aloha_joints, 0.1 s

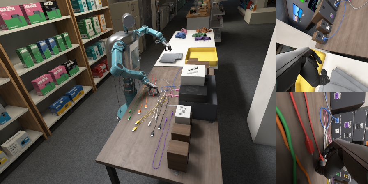R joints 63 68 -102 120 -3 -72 61, 428 -397 3, 15 -61 -78, 97 23 0, 2, tips 17 33 106, 18 58 108, 6 43 75. L joints 65 91 -68 131 56 -51 20, 428 369 164, 12 24 -96, -89 45 0, 13, tips 17 -28 106, 17 -67 108, 6 -44 74. Torso joints 302. Base. Camera 800 -1581 830, -34 78 -52, 94 33 -12
[1.135, 1.580, -1.182, 2.293, 0.977, -0.893, 0.357, 0.13, 0.017, -0.028, 0.106, 0.017, -0.067, 0.108, 0.006, -0.044, 0.074, 1.093, 1.194, -1.787, 2.092, -0.057, -1.257, 1.061, 0.03, 0.017, 0.033, 0.106, 0.018, 0.058, 0.108, 0.006, 0.043, 0.075, 0.302, 0.000, 0.000, 0.000]

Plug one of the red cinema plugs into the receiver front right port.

[1.135, 1.581, -1.182, 2.294, 0.977, -0.892, 0.358, 0.13, 0.017, -0.027, 0.106, 0.017, -0.067, 0.108, 0.006, -0.044, 0.074, 1.133, 1.249, -1.761, 2.170, -0.013, -1.257, 0.992, 0.00, 0.018, 0.037, 0.103, 0.019, 0.054, 0.105, 0.006, 0.043, 0.074, 0.302, 0.000, 0.000, 0.000]
